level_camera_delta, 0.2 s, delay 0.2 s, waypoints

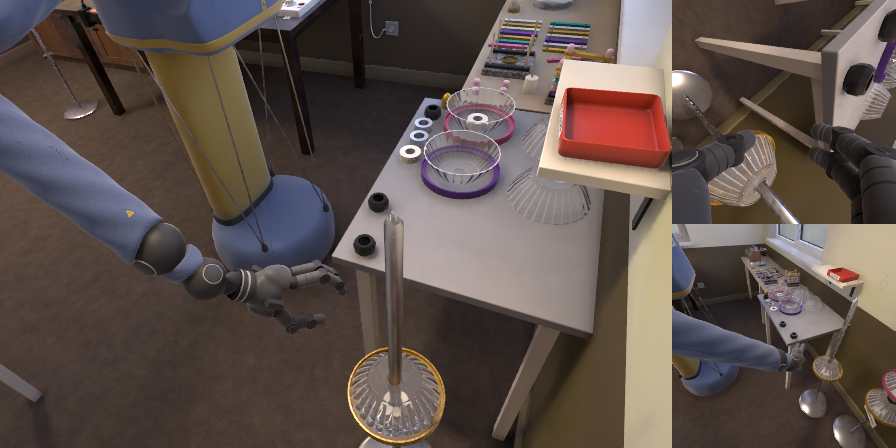R -98 761 515, 75 64 19, 53 -74 42, 64, tips 0 -45 176, 15 41 178, -15 41 178. Base. Camera 1500, -7 71 70, 99 10 0

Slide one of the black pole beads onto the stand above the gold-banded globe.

R508473517484475515503t500500501i500502500m500503501 B500500501
